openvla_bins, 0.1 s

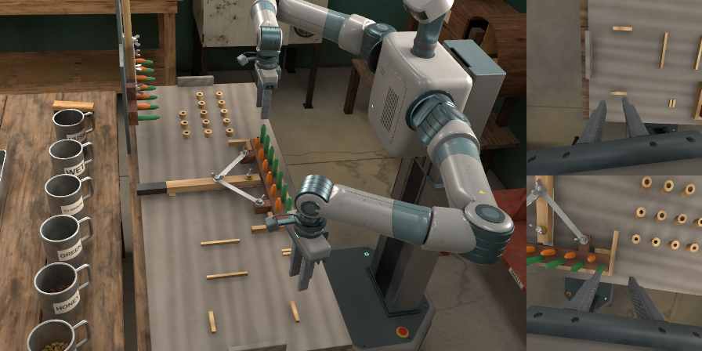R -3 -220 1899, -9 76 64, -21 -64 74, 60. L 82 238 1324, -8 76 65, -39 -62 68, 34. Base. Camera 1204, 8 -76 -64

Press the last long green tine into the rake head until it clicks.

126 111 136 128 128 128 120 128 128 128 128 128 128 68 128 128 128
